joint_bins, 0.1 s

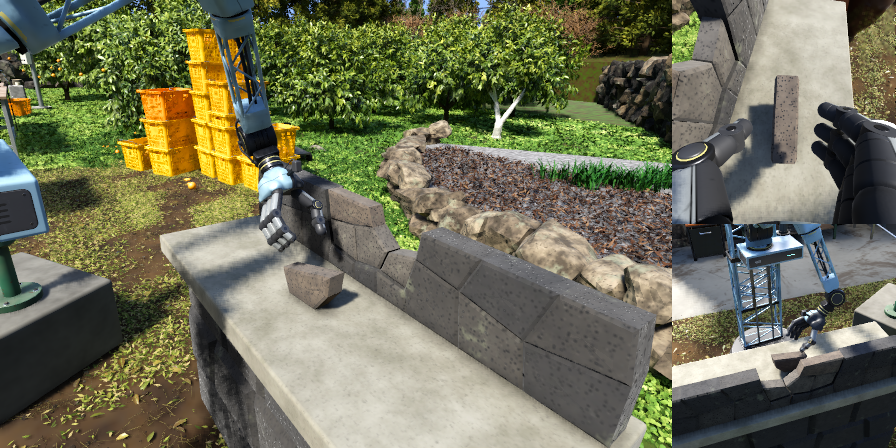R joints 0 54 16 105 112 -61 68, 683 -46 169, 0 -67 -74, -100 1 0, 85, tips 0 -56 176, 30 53 179, 0 53 178, -30 53 178. Torso joints 613. Camera 104 -784 568, 63 68 -37, 74 -67 3

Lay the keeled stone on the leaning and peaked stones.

128 129 128 128 127 129 129 144 128 128 128 128 128 128 128 128 128 128 128 128 128
